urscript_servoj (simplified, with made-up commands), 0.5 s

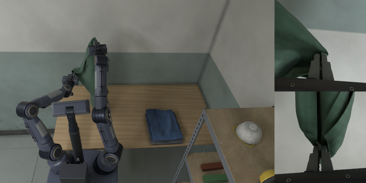R joints -76 34 -86 45 35 41 -14, 570 -57 775, 97 25 -4, -25 97 0, 4. L joints -22 13 1 104 54 -29 -67, 608 124 465, 99 -5 -13, 5 100 0, 3. Torso joints 517. Base. Camera -730 -224 1603, 71 -8 -70, -3 -100 8
right: servoj([-1.3321, 0.5916, -1.5092, 0.7922, 0.6113, 0.7178, -0.2390])
right: rq_move(246)
left: servoj([-0.3852, 0.2246, 0.0243, 1.8109, 0.9374, -0.5066, -1.1762])
left: rq_move(249)
set_torso([0.517])
set_base([0.000, 0.000, 0.0000])

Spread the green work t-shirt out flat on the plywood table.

right: servoj([-1.5950, 0.5722, -1.6959, 0.9403, 0.4988, 0.6817, -0.1776])
right: rq_move(255)
left: servoj([-0.3473, 0.1040, -0.0700, 1.6720, 1.1417, -0.1890, -1.4588])
left: rq_move(255)
set_base([0.000, 0.000, 0.0001])
